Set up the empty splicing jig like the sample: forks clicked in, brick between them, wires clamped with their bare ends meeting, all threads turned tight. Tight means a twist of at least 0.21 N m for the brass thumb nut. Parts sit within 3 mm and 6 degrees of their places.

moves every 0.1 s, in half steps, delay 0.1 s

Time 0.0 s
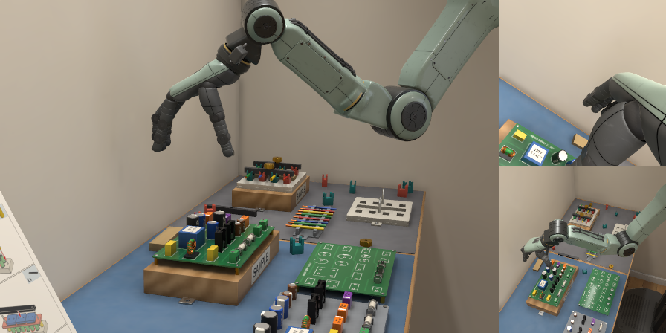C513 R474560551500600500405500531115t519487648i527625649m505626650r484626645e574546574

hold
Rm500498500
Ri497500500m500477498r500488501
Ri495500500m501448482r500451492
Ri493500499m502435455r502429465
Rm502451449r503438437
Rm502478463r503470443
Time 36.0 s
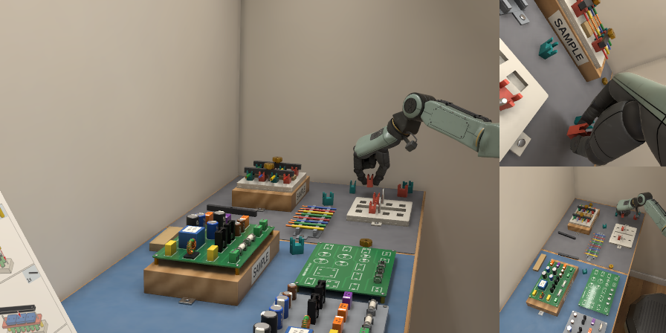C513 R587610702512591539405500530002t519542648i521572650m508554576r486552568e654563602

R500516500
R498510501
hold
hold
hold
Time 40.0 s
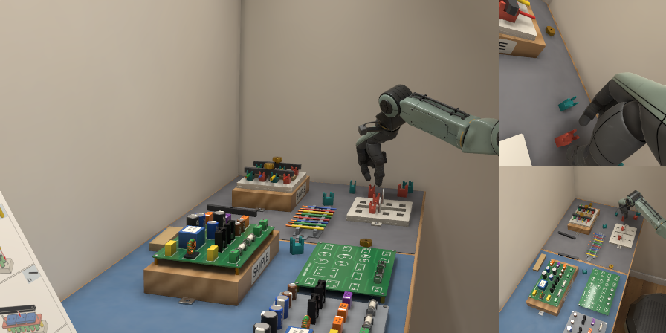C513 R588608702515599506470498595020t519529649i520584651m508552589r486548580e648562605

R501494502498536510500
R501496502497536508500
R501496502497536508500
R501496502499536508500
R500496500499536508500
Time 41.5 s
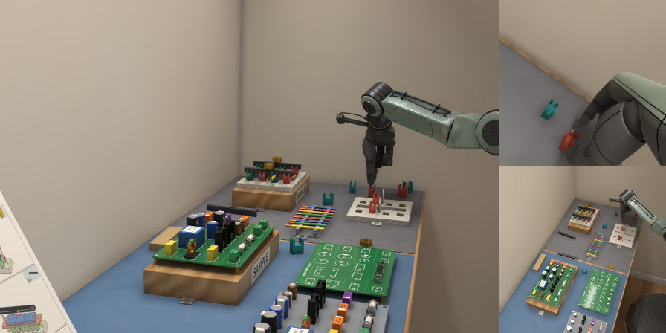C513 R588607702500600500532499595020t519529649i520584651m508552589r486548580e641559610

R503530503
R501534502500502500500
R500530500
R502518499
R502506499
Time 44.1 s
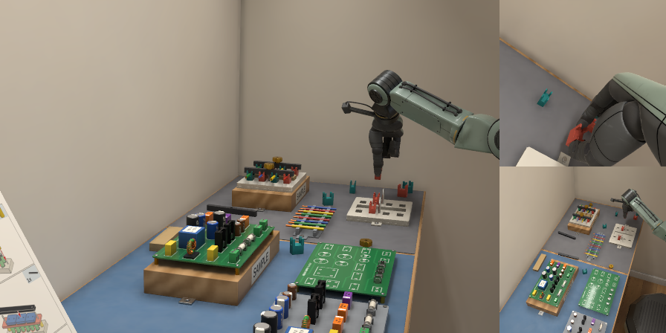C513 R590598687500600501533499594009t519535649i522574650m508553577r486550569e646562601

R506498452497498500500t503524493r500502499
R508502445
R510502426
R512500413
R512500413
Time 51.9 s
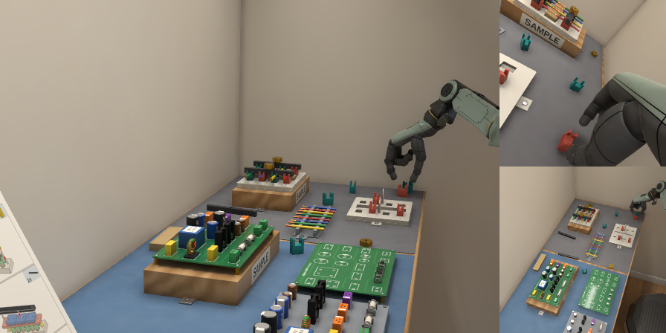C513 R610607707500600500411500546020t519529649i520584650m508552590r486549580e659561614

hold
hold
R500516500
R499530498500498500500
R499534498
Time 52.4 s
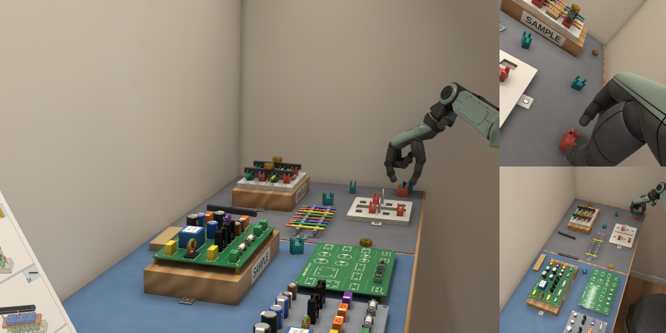C513 R610610706500600500411500546020t519529649i520584650m508552590r486549580e659561614

R500530500
R500518500
R500506500
hold
hold
Rt500503500i500499500
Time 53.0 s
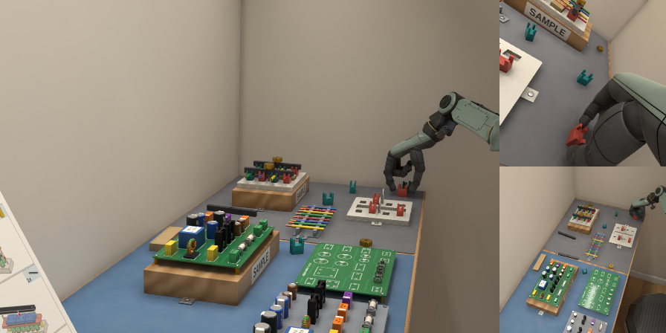C513 R610615706500600500411500546020t519529649i520584650m508552590r486549580e659561613

Rt500506500i500495500
Rt500506500
Rt500506500i500495500
Rt500505500i501495500
Rt500505500i501495500
Rt500504499i500496499
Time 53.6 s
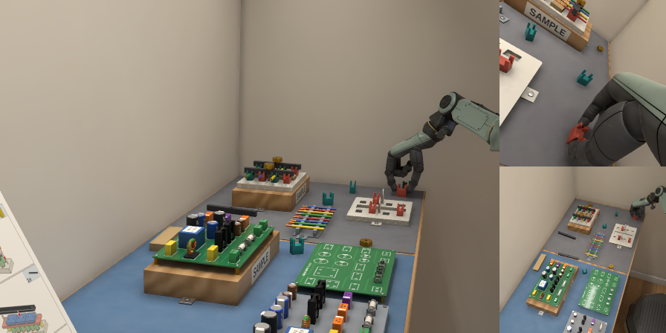C513 R610615706500600500411500546011t519536649i520579650m508552590r486549580e659561613

Rt501513496i501488496m500500497r500500497
Rt502521492i503480493m500499496r500500496
Rt503523492i504478493
R500498500m500500496r500500497
R499490498500504500500t502522493m500500496r500500497
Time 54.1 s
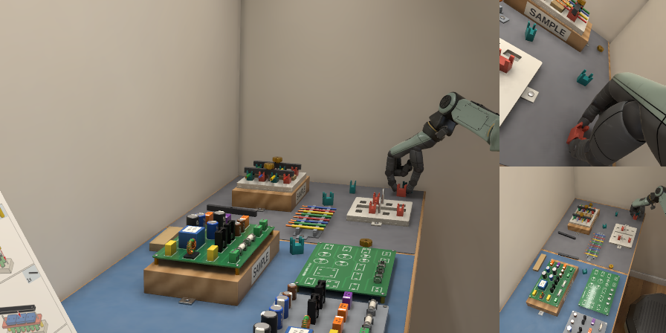C513 R610615706500600500411500546007t520538648i521577650m508551586r486549576e659561613

R499482498500510500500i503478493m500500496r500500497
R499474496500518500500m500500496r500501497
R499470490500526500500m500500496r500501497
R497470481500532500500
R493472474500536500500t503522493m500500497r500501497
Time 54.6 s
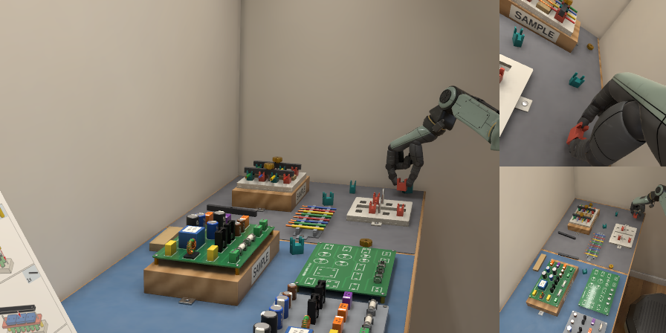C513 R610609705500600500418500557007t519538648i521577650m508552580r486549572e659562609

R492480467500536500500
R491488465500534500500m500501498r500501497
R492494470500528500500
R495498476500522500500
R496500477500520500500m500502499r500501499
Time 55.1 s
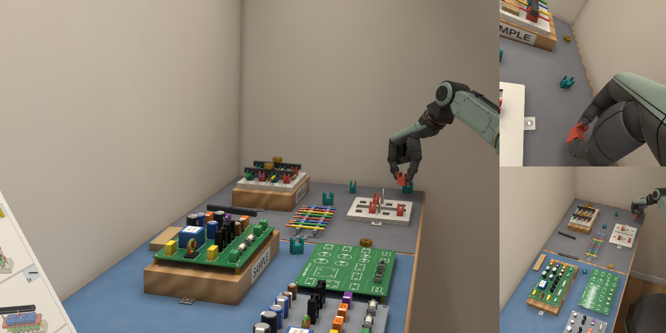C513 R608604697500600500440500580008t520538648i521577650m508553577r486551568e660565597

R495500476500520500500
R494500471500526500500
R493502464499532498500
R492500460499534498500
R492500460500536500500
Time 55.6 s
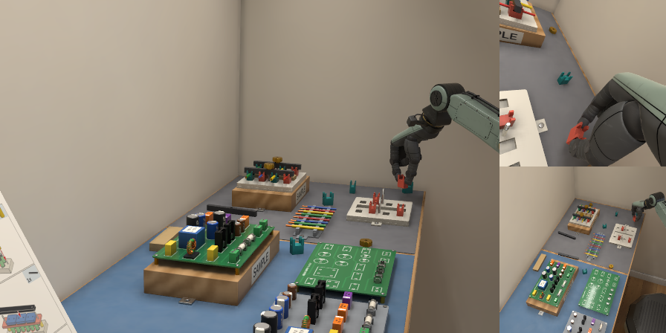C513 R607605689500600500462500592009t520538648i521577650m508554576r486552567e663565589

R490500461500536500500
R492502460500536500500
R490500461500536500500
R490500461499534498500
R494500468499528498500
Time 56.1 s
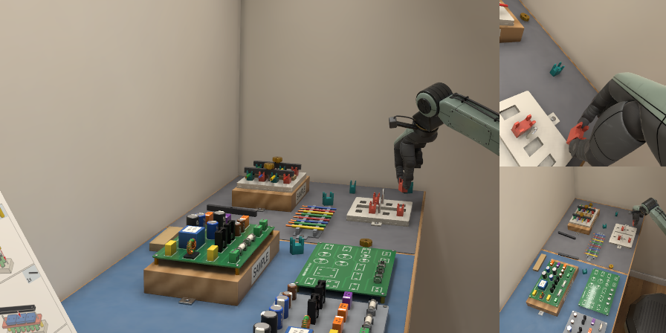C513 R604604678500600501496499600009t520538648i521577650m508554576r486552567e665566584

R495500476498522501500
R496502480498520501500
R496504483499518498500
R496510483499520498500
R494518481500524500500
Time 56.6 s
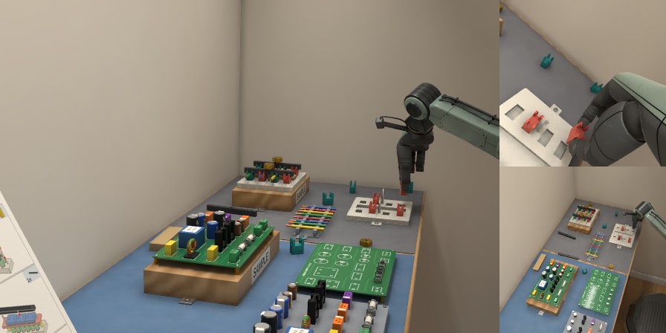C513 R603605671500600500518500598009t520538648i521577650m508554576r486552567e665566585

R497518487500518500500
R499514496498510501500
R500508500
R501504502
R500502500
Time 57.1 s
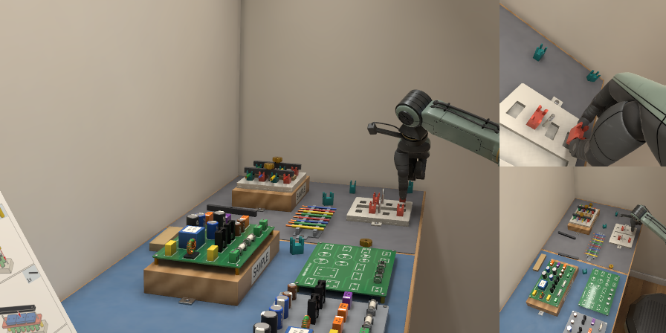C513 R602609668499600500532500595009t520538648i521577650m508554576r486552567e664566586

hold
hold
Rt504522493
R500500500
R497508497502502499500
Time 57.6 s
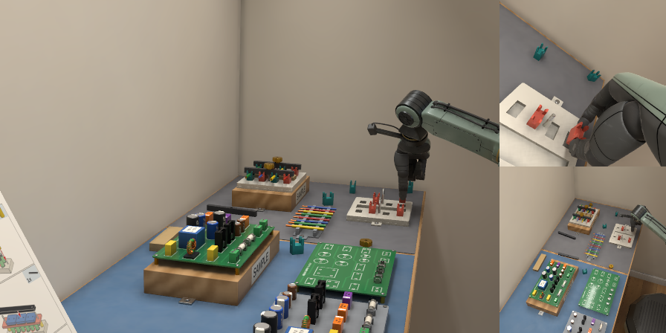C513 R602609668499600500532500595009t520538649i521577650m508554576r486552567e664566586

R496514495503504497500
R500512497
R503510500
R501508502
R500506500
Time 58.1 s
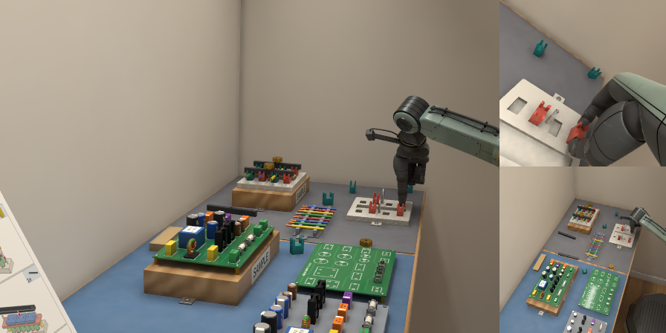C513 R602612668501600501533499594009t520538649i521577650m508554576r486552567e664566586

hold
hold
hold
R500504500t503526490i504474490r500500501
R500510500t505534486i506466486
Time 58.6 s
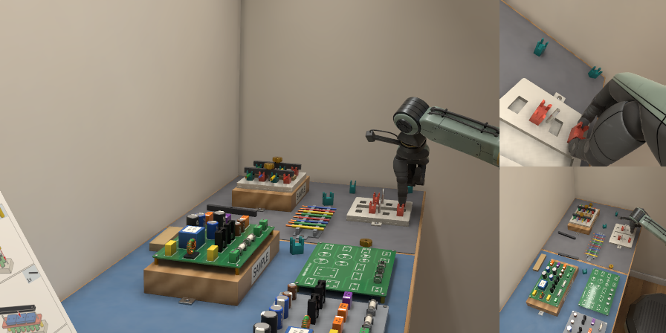C513 R602613668501600501533499594009t520538648i521577650m508554576r486552567e664566585

R500516500t505535485i507465485
R500522500t505536485
R500530500i507465484
R500536500t504536485i507465485
R500534500499500498500
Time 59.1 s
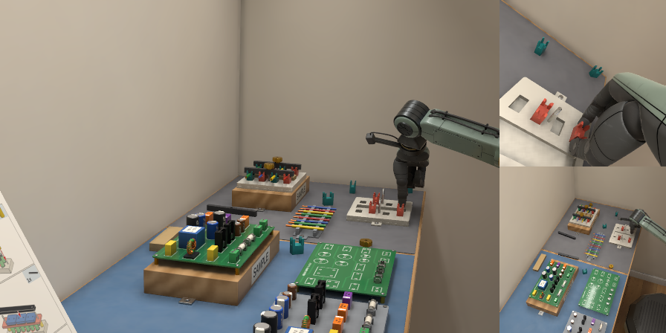C513 R602614668500600503533498594008t519539648i521576649m508554576r486552568e664565585

R500532500
R500524500
R500514500
R500508500
R500502500
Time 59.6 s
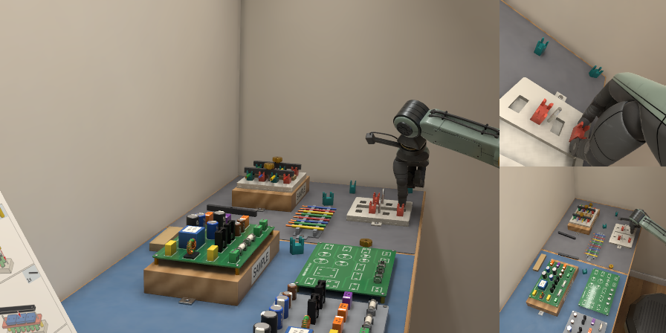C513 R602614668500600502533498594008t519539648i521577650m508554576r486552568e664566585

R500502500
R500502500
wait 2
Rt502519494i503481494
R500500500t500501500i500499500
Rt500499500i500501500
R500496500
R500482500t500500499i500500499
R501468502500502500500t500500499i500500499
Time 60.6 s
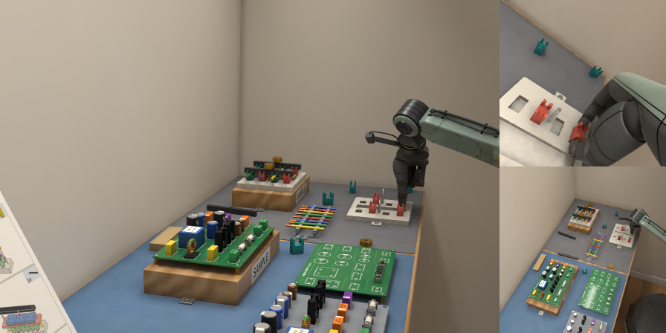C513 R602613668501600502533498594011t519536649i520579650m508554576r486552568e664566585

R502460506501510502500t500495500i499504500m500500501
R506460513501520504500t500492500i499506500m500499506r500498505
R508468528501524504500i499504501m500499507r500497508
R511478538501522504500t500496500m500500507r500497508
R512490535503518503500i500499500m500500504r500499506
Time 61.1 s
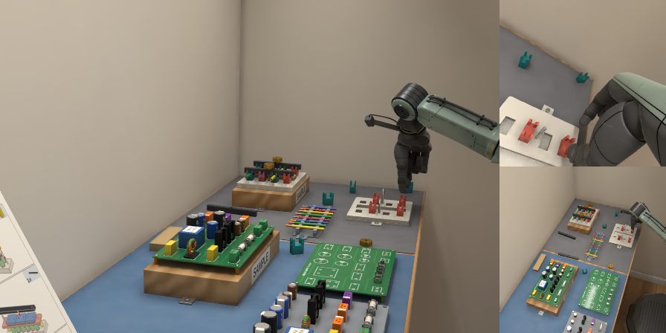C513 R603603672498600503547499588021t519529648i520584650m508553582r486549574e659565590

R511496531501516502500r500500504
R512500535503518503500m499500503r500500503
R515500548504524505500
R517500559504530505500m500500503
R519500565504532505500m500500502
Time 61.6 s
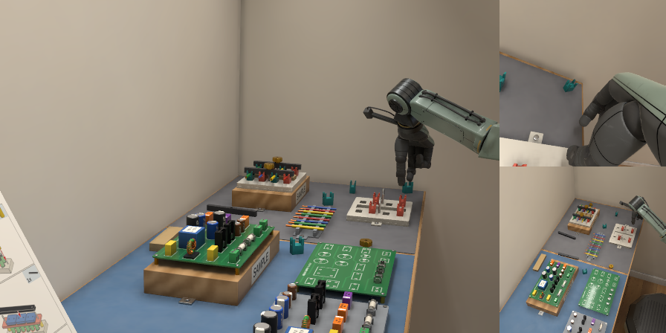C513 R607602684495600506563499577021t519529648i520583650m508553586r486548579e653564597

R521500567505534506500m500500502
R521500567507534505500m500500502
R521500567505534503500
R521500564507534505500
R520498560508530503500m500500501
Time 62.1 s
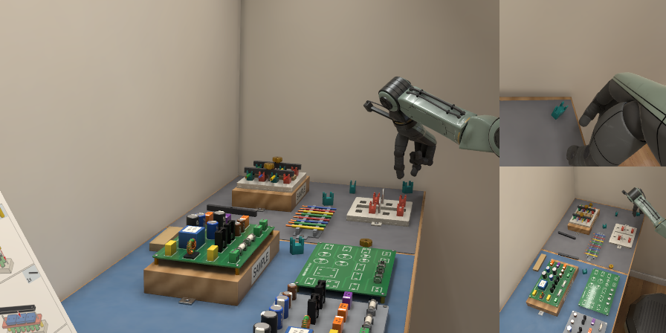C513 R612602703492599512585500553021t519529648i520583650m508553589r486548579e645560611

R516498552507526502500
R511500538504520502500
R508502525503514500500
R507510520503514500500
R506518522504516502500
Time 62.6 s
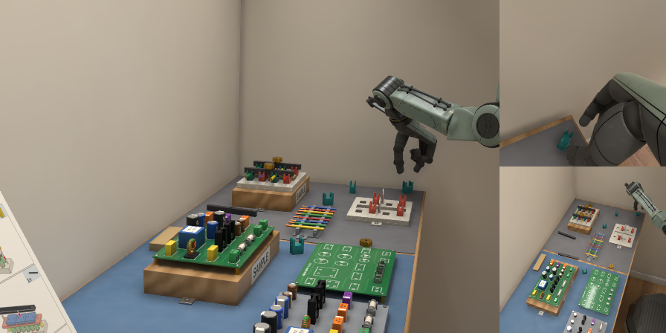C513 R616603715494598518594500534020t519529648i520583650m508553589r486548579e641556620

R503522513503512500500
R501520504
hold
R499502498501500502500
hold
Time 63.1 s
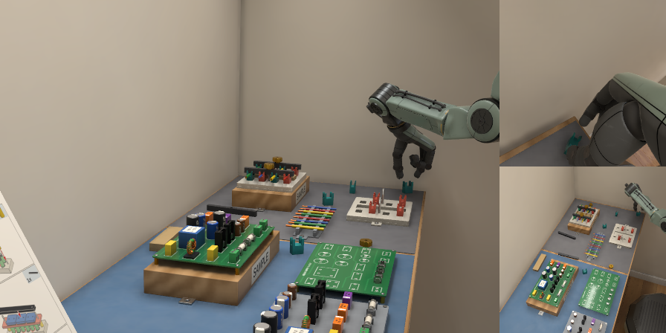C513 R617607717495598520596499527020t519529648i520583650m508553589r486548579e640555622

hold
R499516498
R500530497
R500534497
R500530500
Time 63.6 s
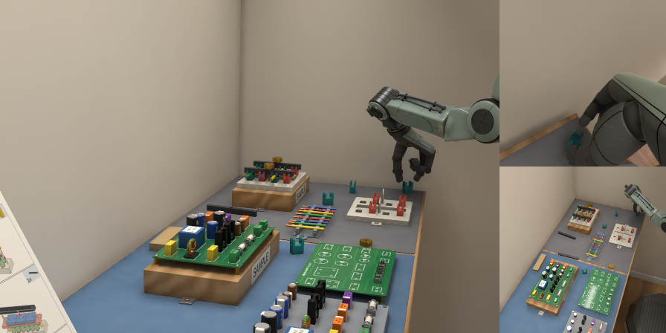C513 R617611717494598520596500527020t519529648i520583650m508553589r486548579e640555622

R500518500
hold
hold
hold
Rt500502500i500498500
Rt500504500i500496500
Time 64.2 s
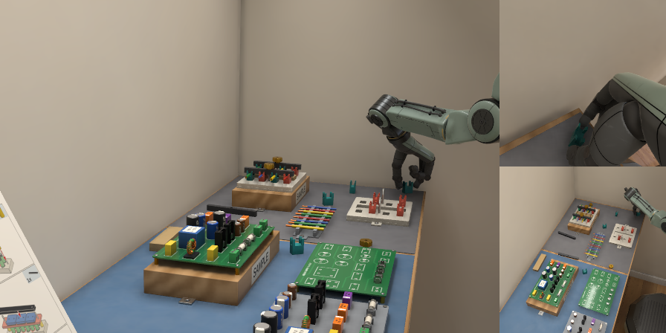C513 R617615717494598520596500527020t519529648i520583650m508553589r486548579e640555622

hold
Rt500503500i500496500
Rt500503500i500496500
Ri500496500
Rt500503500i501496500
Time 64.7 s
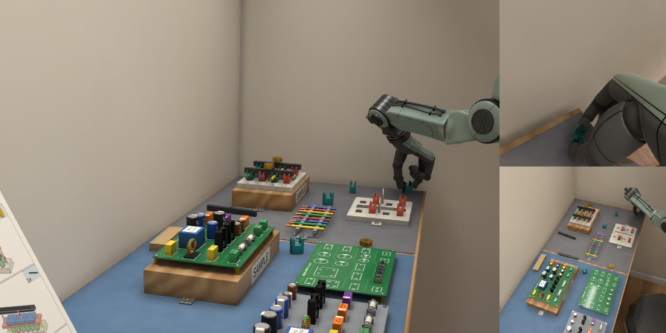C513 R617615717494598520596500527013t520533648i520578650m508553589r486548579e640555622

Rt500503500i501496500
Ri500497499
Rt501511497i502489496m500500497r500500498
Rt502519494i503481493m500499496r500500496
Rt502522493i503480493
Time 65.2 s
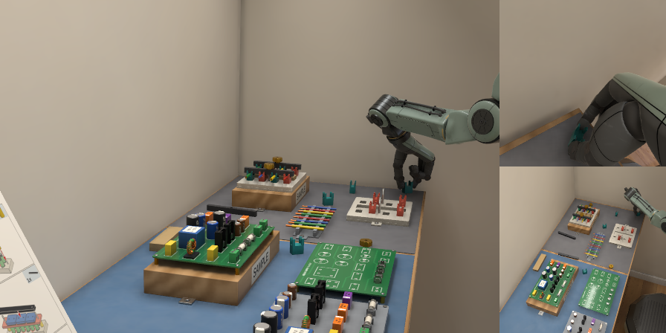C513 R617615717494598520596500527009t520536648i521574649m508553587r486548578e640555622

R500492500500498500500i503480493m500500496r500500496
R500480500500494500500m500500496r500500497
R498466494500488500500m500500496r500500497
R494450484500478500500m500500496r500501497
R487446466500470500500
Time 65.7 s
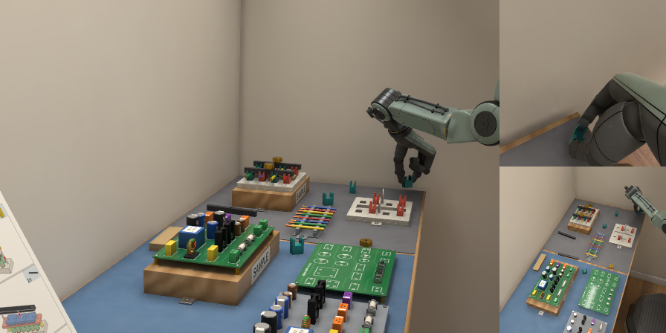C513 R616607715492598520593500537008t520536648i521574649m508552582r486549572e642557618

R477452449500466500500m500500496r500501497
R473468444500468500500
R474486449500472500500m500500497r500501497
R478498456500478500500
R481500463500482500500m500501498r500501498
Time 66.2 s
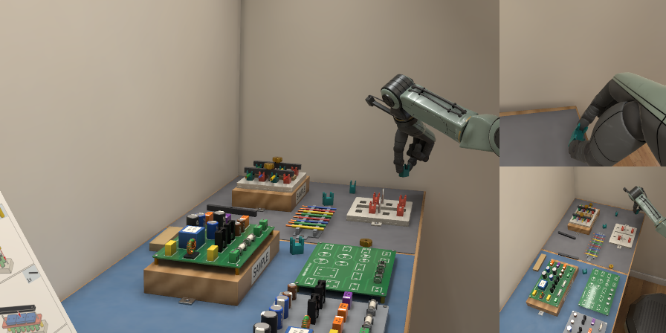C513 R609600702487598517580500561008t520536648i521574649m508553577r486550568e648562605

R479500457500478500500
R472500440498470501500
R465500429498466501500
R465500429500466500500
R472502440500470500500
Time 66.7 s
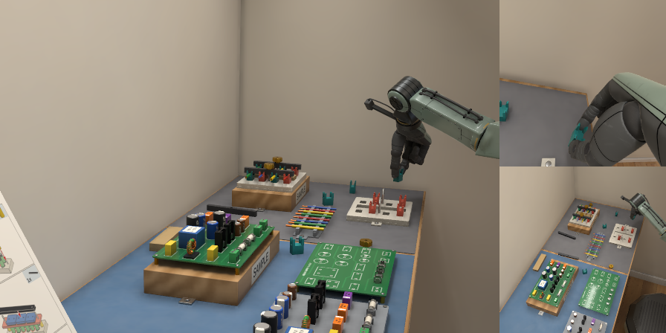C513 R601600685484598513560499580009t520536648i521574649m508554576r486551567e656565593

R480502459498478501500
R482504468498482501500
R481508463500480500500
R480518462500478500500
R484532466498478501500
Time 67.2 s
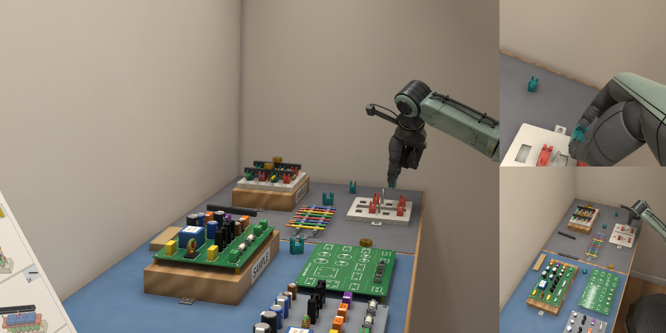C513 R596601675482598510544499590009t520536648i521574649m508554576r486551567e661566588

R490536477498480501500
R496530490498486501500
R499520498501492502500
R500510500
R500504500500500500500
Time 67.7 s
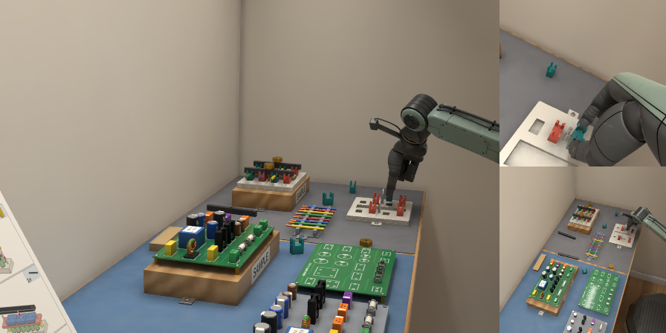C513 R594609671480598507531499595009t520536648i521574649m508554576r486551567e667566583

hold
hold
R500506500
R500512500501502502500
R501514502
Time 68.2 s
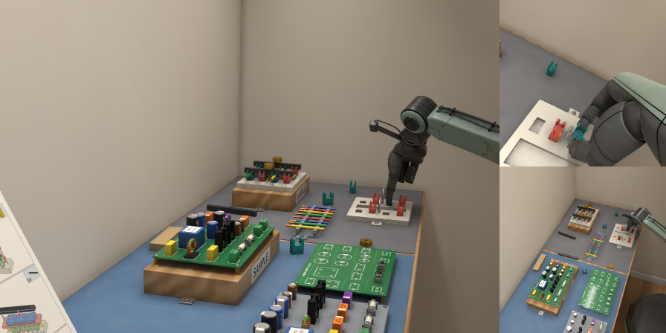C513 R594611671480598507532500595009t520536648i521574649m508554576r486551567e667566583

R501510502
R501506502
R502506499t503521493r500501500
hold
hold
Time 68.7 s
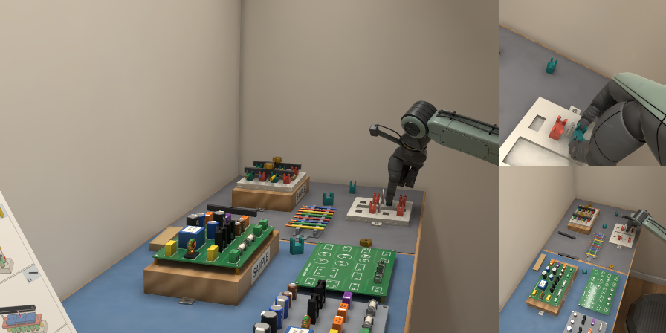C513 R594613671480598508532499595008t520537648i521574649m508554576r486551567e667566583

hold
R500504500t504530489i505471488
R500510500t505533487i506467486
R500516500t505534486i506466485
R498522501
